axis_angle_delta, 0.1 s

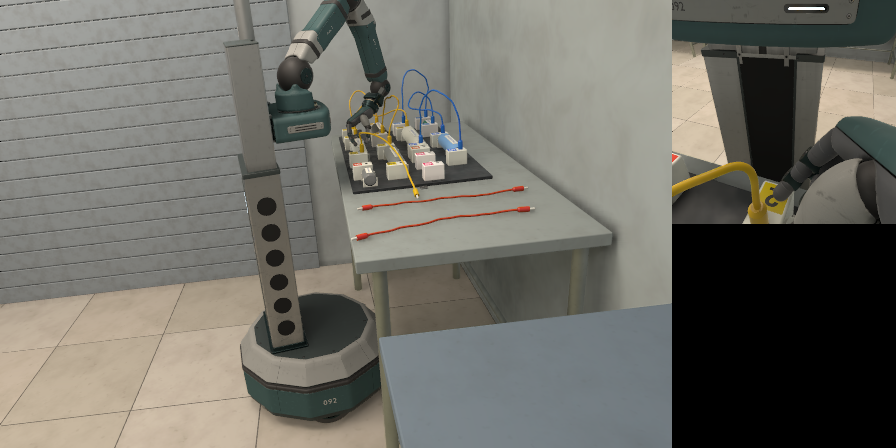R 281 99 898, -4 -63 -77, -98 17 -8, 14, tips 15 27 125, 15 67 125, 7 43 74. Base. Camera -179 -1699 1371, 17 91 -39, 97 -22 -10

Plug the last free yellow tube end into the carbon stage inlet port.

position: -1.0 2.0 5.0; rotation: -0.04 -0.09 0.99 5.0; gripper: 1.3; thumb: 0.0 0.0 0.0; index: 0.0 0.0 0.0; middle: 0.0 0.0 0.0
